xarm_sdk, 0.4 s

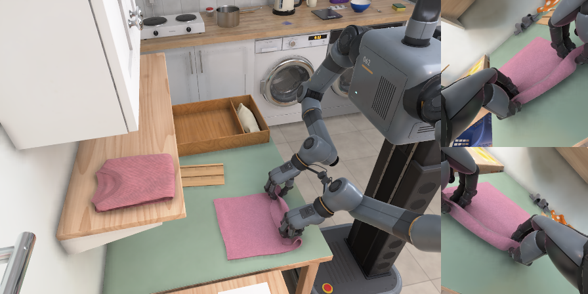R 395 11 843, 9 2 -100, 100 -1 9, 5, tips 18 39 121, 25 61 123, 6 60 123, -13 41 60. L 396 168 842, 9 -3 -100, -100 3 -9, 11, tips 18 -36 122, 25 -62 124, 6 -64 123, -13 -40 65. Base. Camera 686 715 1699, -10 -76 -64, -98 17 -5
right.set_servo_cartesian([394.6, 11.2, 842.7, 175.0, -1.1, 89.6])
right.set_gripper_position(43)
right.move_thumb(17.9, 39.0, 121.1)
right.move_index(24.8, 60.7, 123.2)
right.move_middle(5.6, 60.0, 122.7)
right.move_ring(-13.3, 41.0, 60.0)
left.set_servo_cartesian([396.2, 168.0, 842.1, -174.8, -1.3, -91.8])
left.set_gripper_position(96)
left.move_thumb(17.6, -35.7, 121.9)
left.move_index(24.9, -62.5, 124.0)
left.move_middle(5.6, -63.8, 123.3)
left.move_ring(-13.1, -40.2, 65.3)
base.move(0.0, 0.0, 0.0)

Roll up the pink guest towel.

right.set_servo_cartesian([392.8, 11.6, 841.8, 175.0, -1.2, 89.4])
right.set_gripper_position(0)
right.move_thumb(17.8, 43.8, 119.5)
right.move_index(24.8, 57.3, 122.6)
right.move_middle(5.6, 56.5, 122.1)
right.move_ring(-13.3, 42.0, 56.9)
left.set_servo_cartesian([393.0, 167.9, 841.6, -174.9, -1.3, -91.8])
left.set_gripper_position(4)
left.move_thumb(18.2, -43.6, 120.0)
left.move_index(24.8, -57.2, 123.5)
left.move_middle(5.6, -59.2, 122.7)
left.move_ring(-13.2, -40.2, 60.9)
